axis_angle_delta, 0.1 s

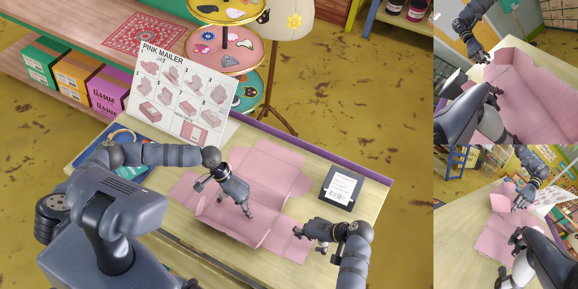R 548 -267 871, 1 11 -99, 2 99 11, 31, tips 16 15 107, 16 78 107, 6 44 74, -10 40 66, -22 39 60. L 529 -1 871, 1 0 -100, -6 100 0, 74, tips 15 14 122, 15 -107 123, 6 -44 74, -10 -41 66, -21 -39 59. Base. Camera -199 -405 2190, 54 35 -76, 56 -83 1

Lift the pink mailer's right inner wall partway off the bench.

right position: 0.3 -0.1 -0.3; rotation: -0.31 0.95 -0.08 0.2; gripper: 3.1; thumb: 0.0 0.0 0.0; middle: 0.0 0.0 0.0; ring: 0.0 0.0 0.0; little: 0.0 0.0 0.0
left position: 0.0 0.1 -2.1; rotation: -0.21 0.98 -0.02 0.7; gripper: 5.9; thumb: 0.1 -1.1 0.3; index: -0.1 -0.5 -0.3; middle: 0.0 0.0 0.0; little: 0.0 0.0 0.0
base: 0.0 0.0 0.0
